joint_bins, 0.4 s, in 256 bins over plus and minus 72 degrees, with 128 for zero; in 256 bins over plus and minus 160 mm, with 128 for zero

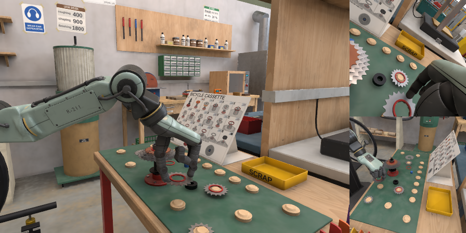R joints 18 10 102 15 -78 -22, 615 -106 96, -1 1 -100, 100 10 -1, 31, tips 19 22 149, 20 92 150, 8 53 76, -13 51 68. Torso joints 780. Base. Camera 456 -625 340, 27 95 -18, 96 -28 0

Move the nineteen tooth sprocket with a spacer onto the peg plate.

129 126 115 130 142 123 36 128 128 128 128 128 128 128 128 128 128 128 128 128 128 128 128
